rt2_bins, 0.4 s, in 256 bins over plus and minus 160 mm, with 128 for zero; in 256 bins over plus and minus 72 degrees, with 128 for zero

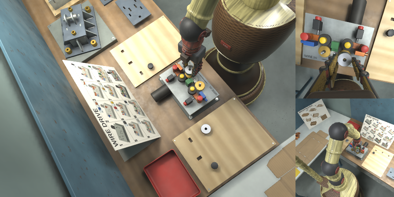R 453 5 102, 0 0 -100, 8 -100 0, 40. Camera 776 287 1007, -11 -33 -94, -72 68 -15

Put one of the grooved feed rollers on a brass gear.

0 128 128 119 128 128 128 193
